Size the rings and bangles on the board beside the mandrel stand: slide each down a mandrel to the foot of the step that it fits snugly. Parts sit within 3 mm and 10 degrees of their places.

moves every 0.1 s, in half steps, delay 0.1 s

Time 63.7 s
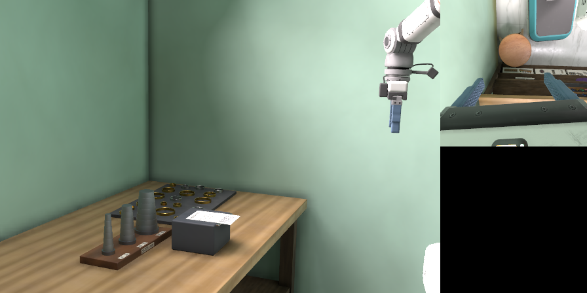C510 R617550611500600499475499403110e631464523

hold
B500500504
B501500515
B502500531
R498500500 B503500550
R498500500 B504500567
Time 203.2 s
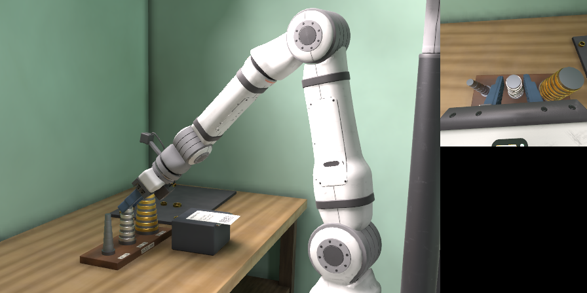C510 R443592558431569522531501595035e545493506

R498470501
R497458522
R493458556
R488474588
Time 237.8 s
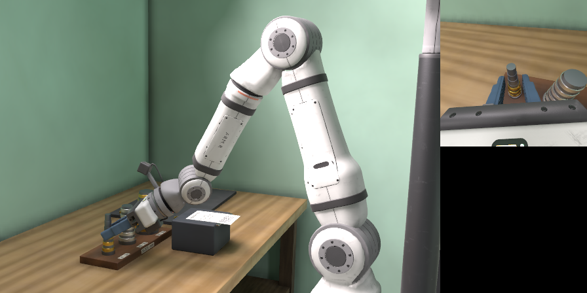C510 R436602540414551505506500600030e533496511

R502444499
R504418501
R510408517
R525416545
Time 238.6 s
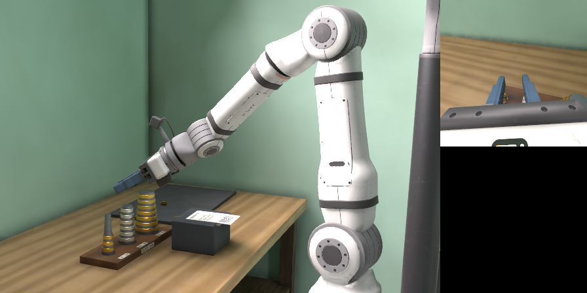C510 R441578550415552506507500600030e551491503

R545494597498506491500
R545504597500506490500
R546514595500506490500
R544526592500506490500
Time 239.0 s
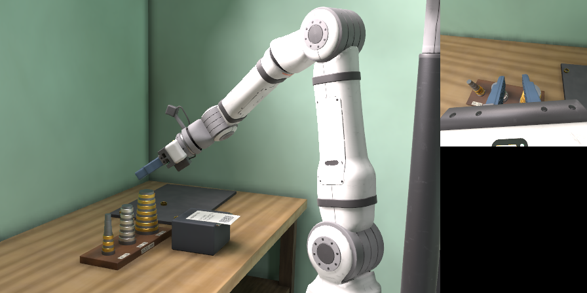C510 R451575572419557508511501599030e551492507

R543536590498508489500
R541546588498508489500
R539556581498506491500
R536566574500506492500
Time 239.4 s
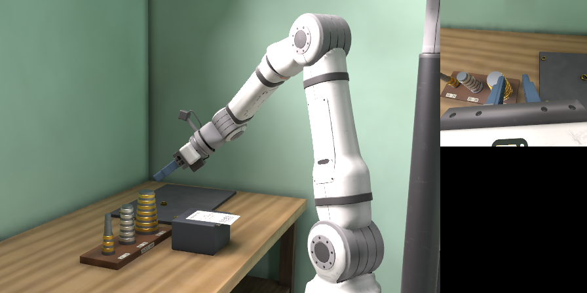C510 R460582591424563511515501599030e546494518

R534572567500506492500
R529576560500506492500
R524570549499504494500
R516554530499504496500
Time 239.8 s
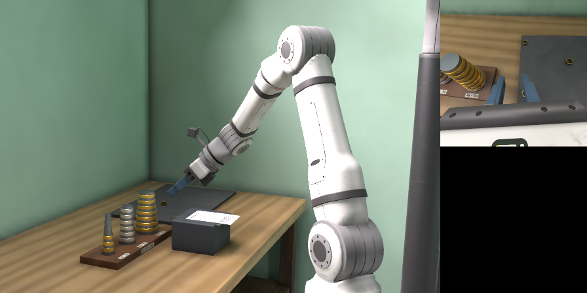C510 R467597606428568514519501598030e542500533

R509532516
R503512507
hold
hold
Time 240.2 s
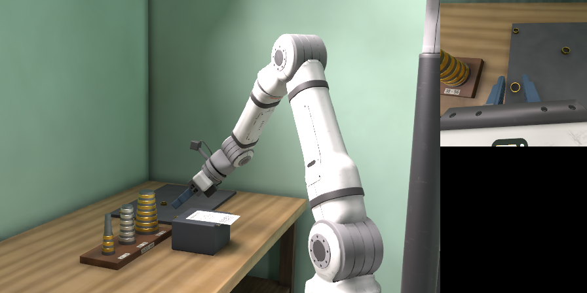C510 R469605611429569514521501598030e540503539

hold
R500520500
R500538502
R498544501
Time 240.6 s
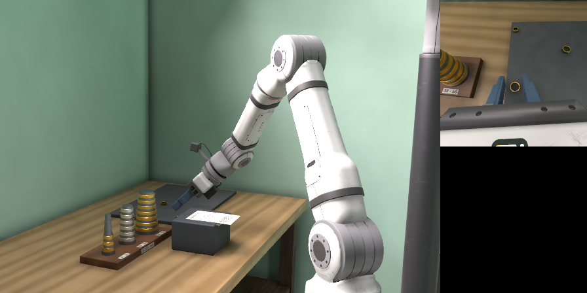C510 R469608611429569515521501598030e540503540

R500534500
R500520500
hold
hold
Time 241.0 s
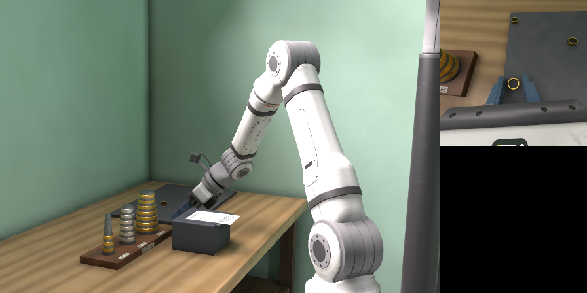C510 R469614611429569515521501598030e538506544

R500498498500500500492
hold
hold
R500500500500500500492
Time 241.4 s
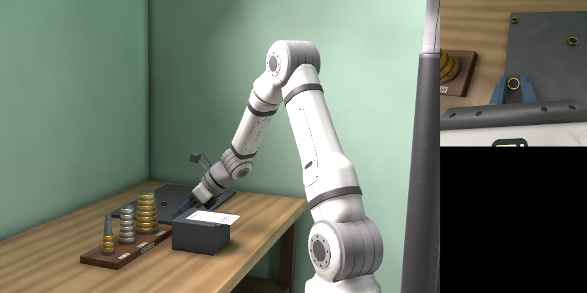C510 R469614611429569515521501598022e538506544

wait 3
R500500500500500500492
hold
hold
R500480500
R499456498
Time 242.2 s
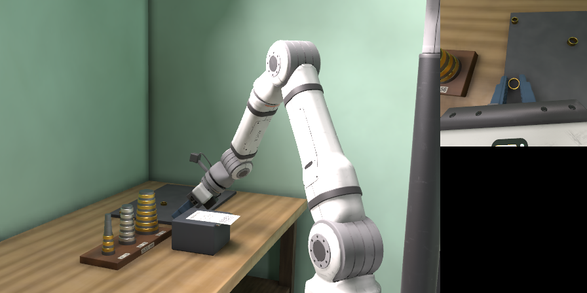C510 R469613611429569515521501598021e538506544

R496426491
R491408484500500498500
R486400470
R479402456499498498500
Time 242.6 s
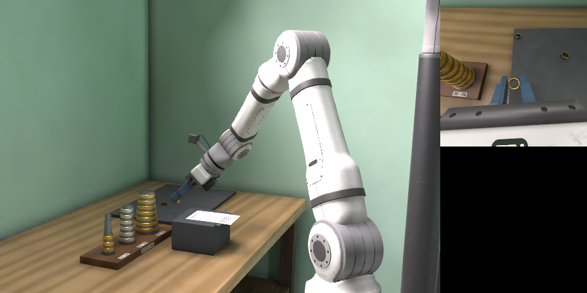C510 R468598608430570515521500598021e541501535

R471414440499498498500
R463428428499500496500
R458448414499500496500
R456462408499500496500
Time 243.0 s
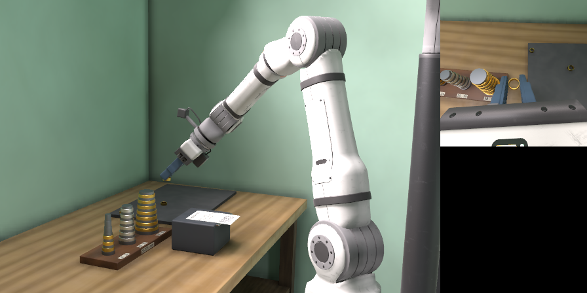C510 R461581595432572514521500598021e546495520

R455478403
R453488401499498498500
R453498401497498495500
R451506400
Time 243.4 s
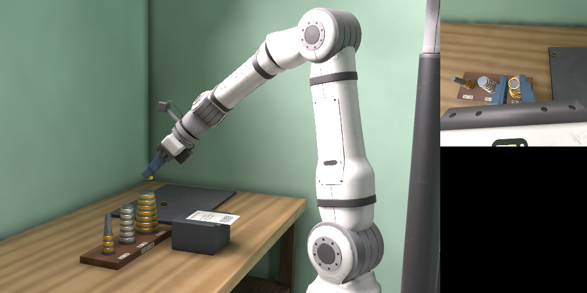C510 R452577574434574514520500598021e549492508

R451512400499500496500
R453516401
R455520403499500498500
R459520411
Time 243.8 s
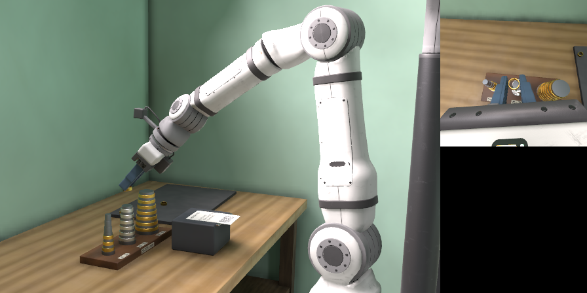C510 R443580554436576514521500598021e550492502

R467518431499498498500
R476512451
R487506476
hold
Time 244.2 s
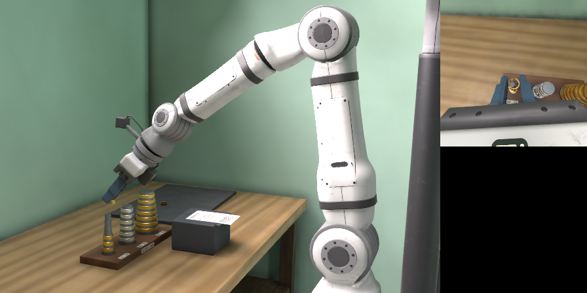C510 R437583541437577513520500598021e548492501

hold
hold
R496512499
R492526498
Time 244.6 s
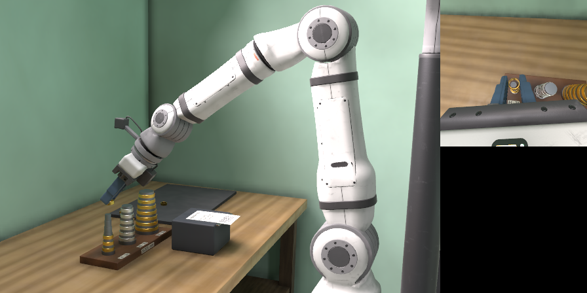C510 R437583540437577513520500598021e548492501

R494542499
R498548500
R500544500
R500532500
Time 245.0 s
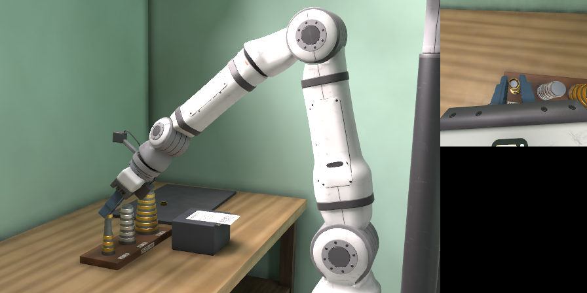C510 R436592540437577513520500598021e543493503

R500520500
R500514500
R500508500499500504500
R502506499501500506500
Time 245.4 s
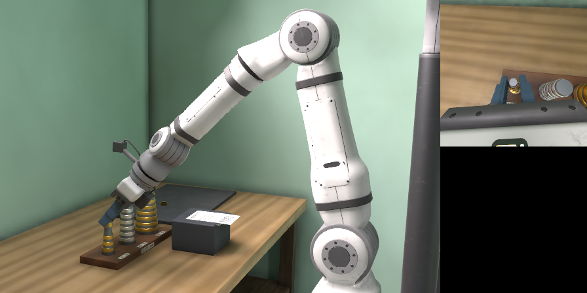C510 R435596540437577513520500598021e540493504

R502506499502500509500
R500508498502500509500
R500510500502500509500
R500512500500500508500
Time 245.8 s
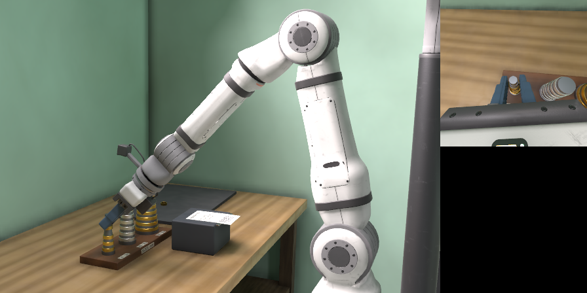C510 R435597540432572513520501598021e540493504

R500510500501500506500
hold
R500500500502500500500
hold
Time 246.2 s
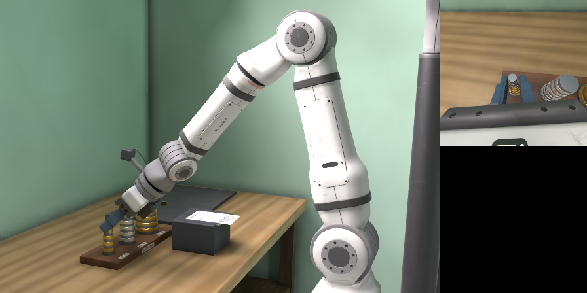C510 R435599540429569514520501598021e539494505

hold
hold
R500500500500500500510
R500500500500500500508
hold
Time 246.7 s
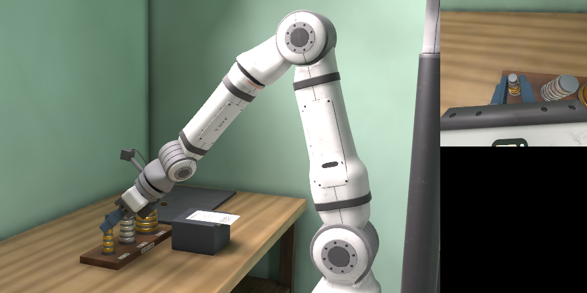C510 R435599540429569514520500598021e539494505

hold
R502492500
R502474500
R501458502
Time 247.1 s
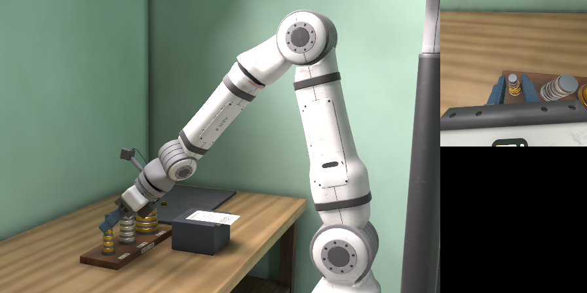C510 R436598540429569514520500598029e539494505

R503450507
R503448513
R504448519
R510454545
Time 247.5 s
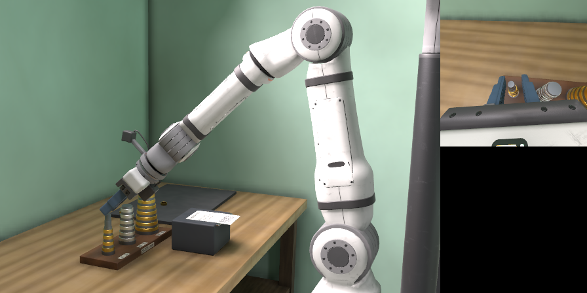C510 R436588541430570514520500598029e545492502

R515464577
R519476597
R520486601
R521492603
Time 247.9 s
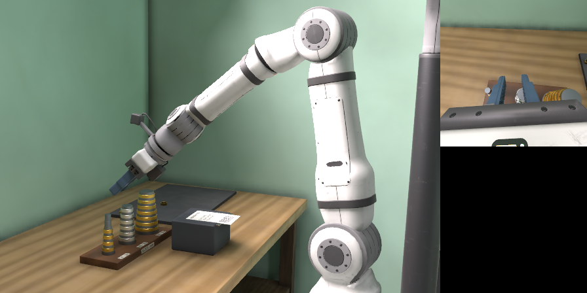C510 R439581557430570514520501598029e547492504

R521496603
R521502603
R521506603
R521510603
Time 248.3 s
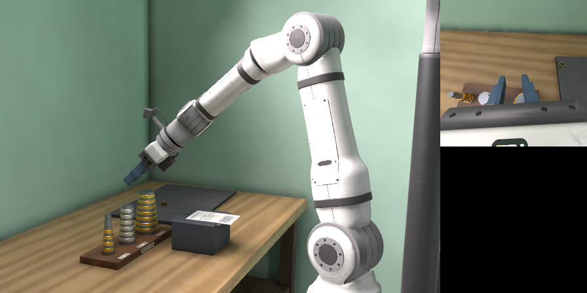C510 R443581579430570514520501598029e543494513

R520514601
R520518601
R520520601
R520524601
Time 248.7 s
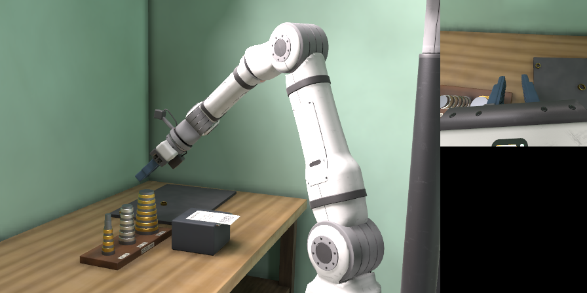C510 R447584601430570514520501598029e538498525

R520526599
R520530599
R521534597
R519540595
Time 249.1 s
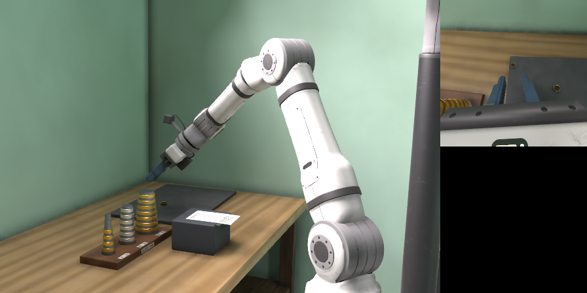C510 R451590622430570514520501598029e534505540

R518546592
R517550586
R517550578
R513542560
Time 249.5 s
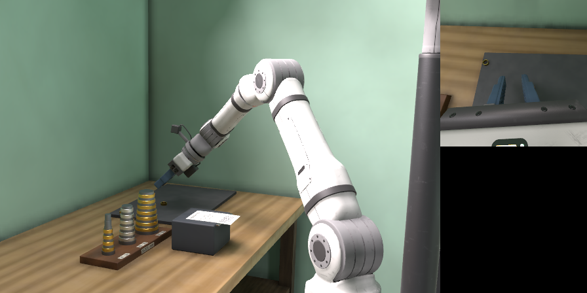C510 R454600640430570513520501598029e532516555

R507532541
R503516521
hold
hold
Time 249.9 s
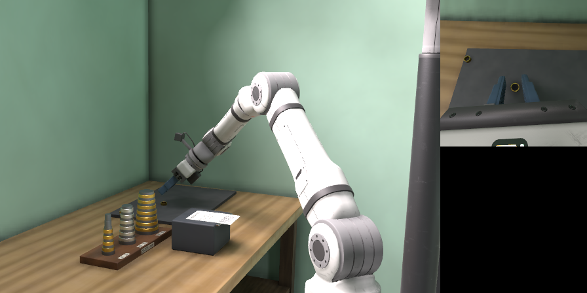C510 R455605648430570514520501598029e531523563

hold
R500518500
R498536500
R498544500
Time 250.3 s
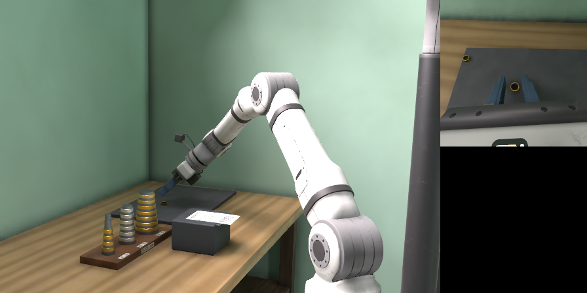C510 R455606648429569514520500598029e531524564

R500536500
R502520499
hold
R500500500
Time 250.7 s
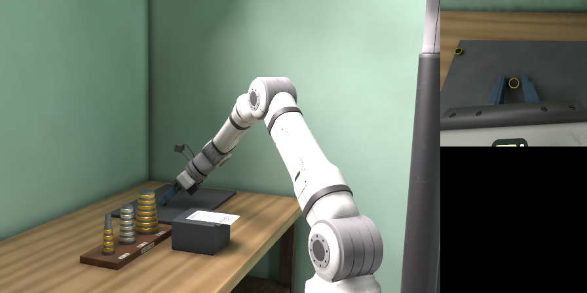C510 R455614648429570514520501598029e530526566

R500500500500500500492
hold
hold
R500498500500500500492
R500498500500500500492
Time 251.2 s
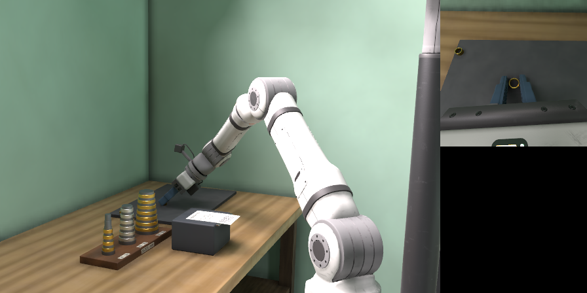C510 R455614648429569514520501598021e530526566

hold
hold
R500500500500500500492
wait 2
R500480498
R499458494
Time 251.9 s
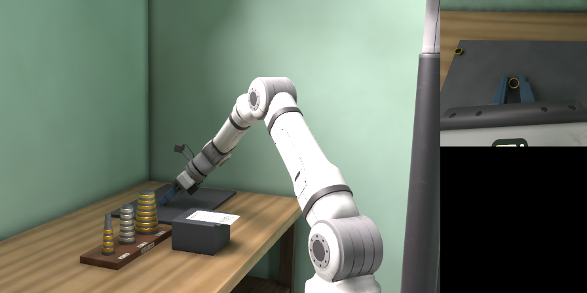C510 R455614648429570514520501598019e530526566

R495430476
R491418457
R488416436
R485428421499500498500
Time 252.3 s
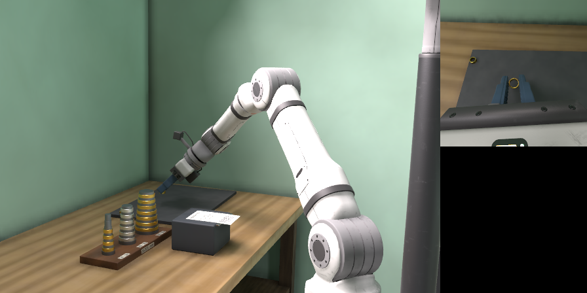C510 R454601643429569514520500598019e531519559

R482440410
R481452403499500496500
R482462399
R481468397499498498500
